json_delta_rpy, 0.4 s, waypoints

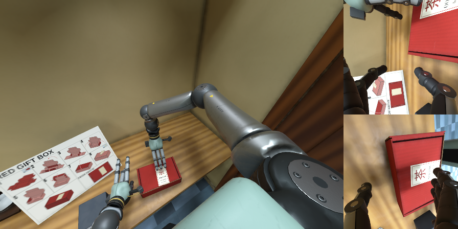R 482 -167 880, -35 7 -93, -91 22 36, 122, tips 0 -70 147, 23 71 147, 0 70 148, -23 71 147. L 440 11 925, 73 -39 -56, -58 8 -81, 55, tips 0 37 145, 23 -102 129, 0 -35 147, -23 -101 131. Base. Camera 126 -43 1550, 64 -39 -66, -52 -86 0

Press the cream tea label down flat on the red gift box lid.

{"right": {"position": {"x": -4.7, "y": -14.6, "z": 10.3}, "rotation": {"roll": -1.3, "pitch": -1.3, "yaw": -19.6}, "grip": 1.00, "thumb": {"thumb_x": 0.0, "thumb_y": -4.1, "thumb_z": -1.6}, "index": {"index_x": 0.0, "index_y": 2.0, "index_z": -0.8}, "middle": {"middle_x": 0.0, "middle_y": 3.2, "middle_z": -0.9}, "ring": {"ring_x": 0.0, "ring_y": 1.8, "ring_z": -0.7}}, "left": {"position": {"x": 15.0, "y": -63.2, "z": -8.2}, "rotation": {"roll": 0.6, "pitch": 5.5, "yaw": -3.1}, "grip": 0.44, "thumb": {"thumb_x": 0.0, "thumb_y": 0.4, "thumb_z": 0.0}, "index": {"index_x": 0.0, "index_y": 1.0, "index_z": 0.6}, "middle": {"middle_x": 0.0, "middle_y": 0.3, "middle_z": 0.0}, "ring": {"ring_x": 0.0, "ring_y": -2.2, "ring_z": -2.1}}, "base": {"forward": -0.3, "left": 0.1, "turn_left": 0.0}}
